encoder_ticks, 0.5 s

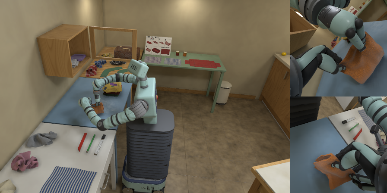R joints 73 46 -54 101 119 -101 1, 469 -97 119, 2 -31 -95, -9 95 -31, 3, tips 12 24 105, 18 40 105, 3 41 105. L joints 64 18 -36 74 102 -70 -23, 549 -91 118, 4 -36 -93, -9 93 -37, 2, tips 13 -26 105, 18 -40 105, 3 -40 107. Torso joints 218. Base. Camera -16 1445 1227, 3 -84 -54, -100 -7 5
2876,2577,1437,3195,3403,900,2057,3,12,24,105,18,40,105,3,41,105,2779,2252,1635,2888,3211,1257,1792,2,13,-26,105,18,-40,105,3,-40,107,218,0,0,2048

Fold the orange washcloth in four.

2895,2546,1419,3185,3390,902,2083,0,18,66,83,14,15,89,5,27,97,2756,2280,1645,2920,3226,1249,1788,0,18,-65,83,14,-15,89,5,-26,97,218,0,0,2048
